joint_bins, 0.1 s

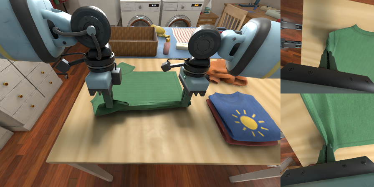R joints 133 36 -94 102 105 -94 -25, 488 -157 844, -16 -1 -99, 99 1 -17, 4. L joints 144 29 -99 106 -64 88 -15, 447 101 888, -17 0 -99, 99 1 -17, 4. Torso joints 276. Base. Camera 231 1 1174, 67 1 -74, 2 -100 0

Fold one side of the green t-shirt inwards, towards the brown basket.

127 126 128 121 132 124 124 0 126 125 129 117 132 134 121 0 128 128 128 128
